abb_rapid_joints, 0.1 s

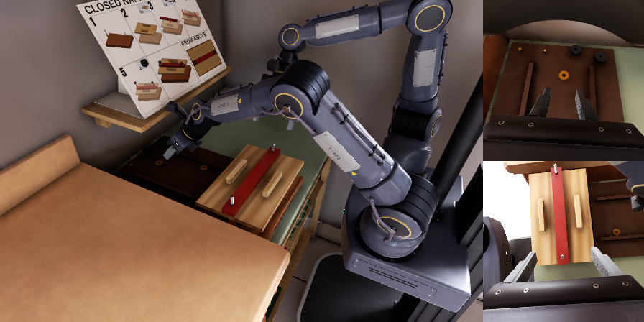R joints -68 37 -55 91 38 68 -84, 430 48 215, 1 43 -90, 100 -2 0, 95. L joints -10 49 -5 74 -44 25 34, 715 159 85, 63 0 -78, -3 -100 -2, 42. Torso joints 438. Base. Camera 161 797 680, 35 -71 -61, -89 -45 1
T_ROB_R: MoveAbsJ [-68.1,36.7,-55.3,90.6,37.6,68.4,-84.5], vmax, fine, tool0;
T_ROB_R: g_MoveTo 95.0;
T_ROB_L: MoveAbsJ [-9.9,49.1,-4.8,74.2,-44.0,24.6,33.8], vmax, fine, tool0;
T_ROB_L: g_MoveTo 42.2;
Set_torso [438.1];
Set_base [0.0,0.0,0.0];

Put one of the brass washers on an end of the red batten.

T_ROB_L: MoveAbsJ [-9.7,54.2,-6.5,70.0,-44.1,21.6,36.3], vmax, fine, tool0;
